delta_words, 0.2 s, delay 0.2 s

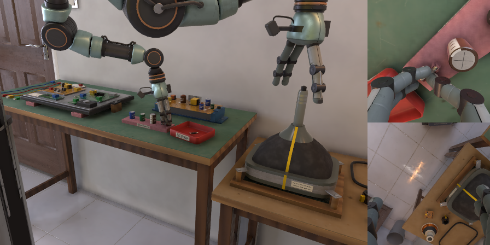R 242 138 604, 0 100 0, -17 0 99, 126, tips 0 -75 146, 12 74 147, -12 74 147. L -62 376 1032, 18 98 -10, -21 14 97, 1, tips 0 5 145, 12 -5 143, -12 -22 147. Base. Camera 408, 1 35 94, 100 -2 0

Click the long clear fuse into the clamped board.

R right 1 L up 21 away 22 tipaway 1 ccw 1 close 1t500486494i500526482m500500500 B500500500
